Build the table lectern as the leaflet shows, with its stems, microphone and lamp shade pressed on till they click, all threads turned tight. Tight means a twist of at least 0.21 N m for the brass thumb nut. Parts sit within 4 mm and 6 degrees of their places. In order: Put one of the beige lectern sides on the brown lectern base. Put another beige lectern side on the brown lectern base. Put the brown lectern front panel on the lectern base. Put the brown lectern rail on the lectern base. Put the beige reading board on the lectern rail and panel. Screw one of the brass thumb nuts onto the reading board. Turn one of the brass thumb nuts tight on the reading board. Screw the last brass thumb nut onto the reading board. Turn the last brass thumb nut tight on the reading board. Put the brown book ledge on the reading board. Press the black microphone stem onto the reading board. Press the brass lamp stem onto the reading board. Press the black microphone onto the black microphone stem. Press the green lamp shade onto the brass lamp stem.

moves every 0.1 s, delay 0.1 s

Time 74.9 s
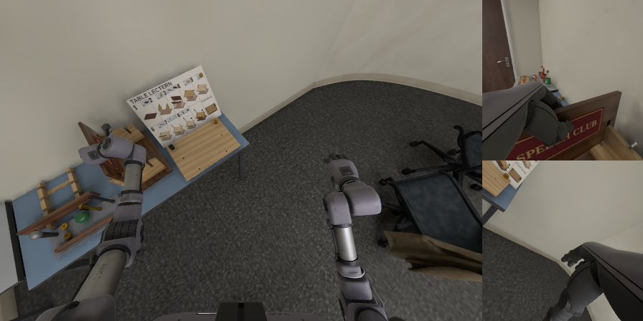C567 R592657299532593520487483598096t515488623i526605624m505606625r484606622l460602603e583647192 L340661327453576545584522550004t521463623i521443626m505446626r489449621l471449608e409636241 E500567

L500512500
L500509500
L500509500
L500512500
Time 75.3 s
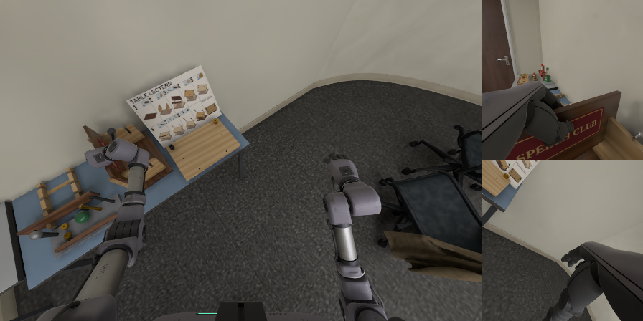C567 R592657299532593520487483598096t515488623i526605624m505606625r484606622l460602603e583647192 L340666327453576545584522550004t521463623i521443626m505446626r489450621l471449608e410637241 E500567

L500516500
L500521501
L500524500
L500523500
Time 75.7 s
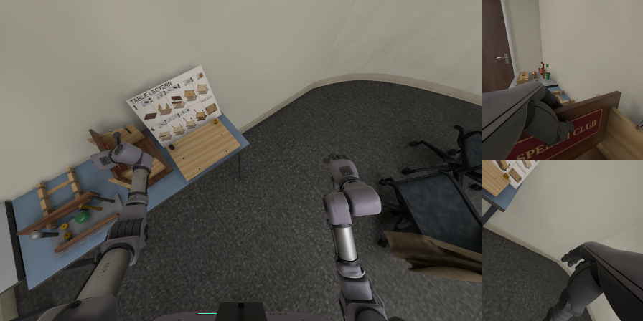C567 R592657299532593520487483598096t515488623i526605624m505606625r484606622l460602603e583647192 L340675327453576545584522550004t521463623i521443626m505446626r489450621l471449608e412637243 E500567

L500520500
L500516501
L500512500t504459474r500504498
L500506500
